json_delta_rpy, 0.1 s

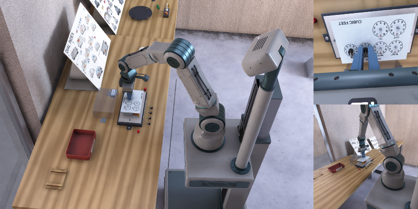R 446 -202 80, -1 0 -100, 8 100 0, 9. Base. Camera 309 1080 1489, 0 -66 -75, -100 -2 2

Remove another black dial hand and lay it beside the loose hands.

{"arm": {"position": {"x": -6.6, "y": -1.7, "z": 7.0}, "grip": 0.00}}
